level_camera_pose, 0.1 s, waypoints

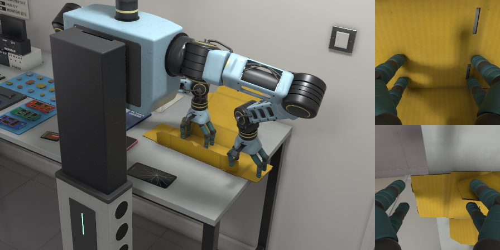R 245 938 1384, 11 98 17, -82 0 57, 86, tips 19 -51 131, 19 51 131, -19 51 131, -19 -51 131. L 82 970 1592, 0 100 0, -81 0 59, 89, tips 19 53 131, 19 -52 131, -19 -53 131, -19 53 131. Base. Camera 986, 2 50 87, 100 -5 0
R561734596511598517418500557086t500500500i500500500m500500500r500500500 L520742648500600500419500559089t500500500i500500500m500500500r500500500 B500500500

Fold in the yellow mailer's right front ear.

R560734607512598517418500557086 L520744648500600501419500559074t500497501i500502501
